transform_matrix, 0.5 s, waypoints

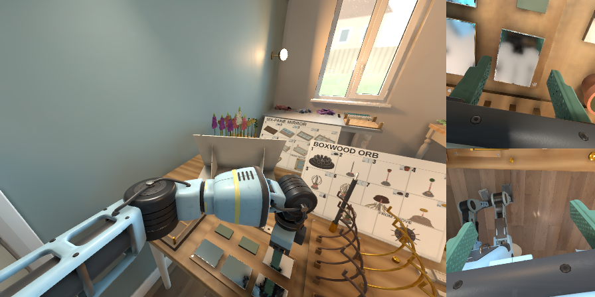R 308 -304 375, 0 0 -100, 0 -100 0, 110. L 528 -49 58, -1 1 -100, 96 -28 -1, 67. Base. Head 17 26. Camera 221 27 515, 86 26 -44, 29 -96 0
right matrix: 1.000 -0.001 0.000 0.308 -0.001 -1.000 -0.001 -0.304 0.000 0.001 -1.000 0.375; gripper: 0.110
left matrix: 0.285 0.959 -0.006 0.528 0.959 -0.285 0.005 -0.049 0.003 -0.007 -1.000 0.058; gripper: 0.067
base: 0.000 0.000 0.000
head: 0.296 0.452

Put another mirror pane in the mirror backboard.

right matrix: 1.000 -0.001 0.000 0.307 -0.001 -1.000 0.000 -0.304 0.000 0.000 -1.000 0.375
left matrix: 0.285 0.958 -0.005 0.523 0.958 -0.285 0.004 -0.052 0.002 -0.005 -1.000 0.023
head: 0.294 0.451
